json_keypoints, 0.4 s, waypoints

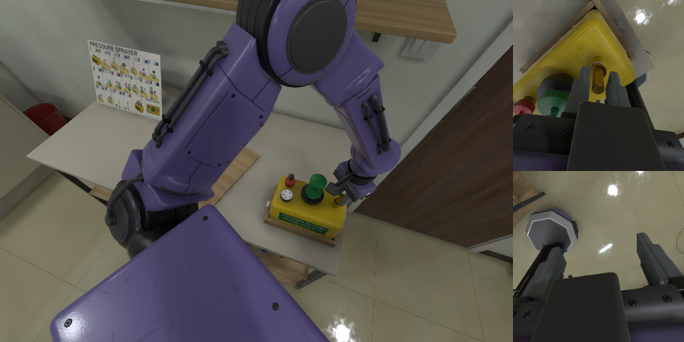R 416 -569 465, 0 0 -100, 0 -100 0, 94. L 469 95 195, 0 0 -100, -36 -93 0, 24. Base. Head 48 56. Camera 97 53 747, 37 42 -83, 74 -67 0
{"right": {"points": [415.9, -568.6, 584.9, 415.9, -511.7, 464.9, 416.0, -625.7, 465.0]}, "left": {"points": [469.2, 94.7, 315.4, 461.2, 74.0, 195.5, 477.1, 115.0, 195.4]}, "base": [0.0, 0.0, 0.000], "head": [0.839, 0.977]}

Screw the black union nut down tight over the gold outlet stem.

{"right": {"points": [416.2, -568.6, 584.9, 416.2, -511.7, 464.8, 416.3, -625.7, 464.9]}, "left": {"points": [468.6, 94.3, 320.2, 456.1, 61.9, 200.3, 480.9, 126.1, 200.1]}}
